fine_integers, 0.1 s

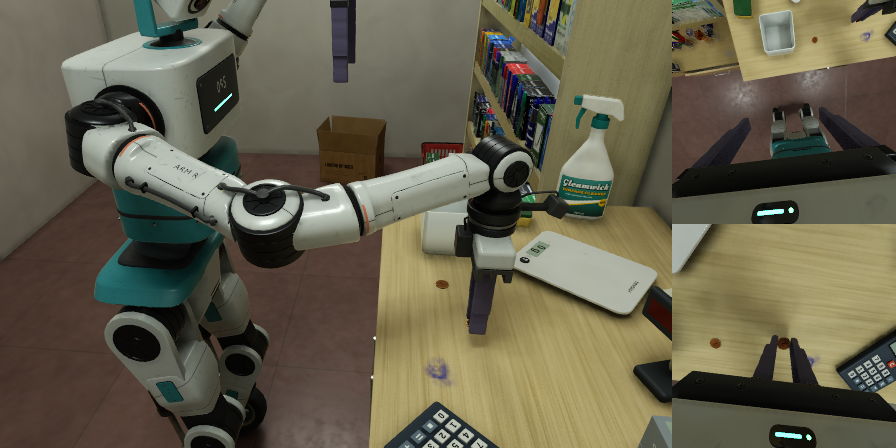R 604 -269 52, 1 0 -100, 0 -100 0, 22. L 370 39 359, 0 0 -100, 0 -100 0, 128. Camera 471 -875 573, -11 85 -51, 99 12 -2
60404,-26893,5165,31406,-51,88,2248,37046,3911,35888,31413,2,15,12800

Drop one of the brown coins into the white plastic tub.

59858,-22634,7565,31441,-52,-38,0,37078,3915,35868,31411,2,17,12800
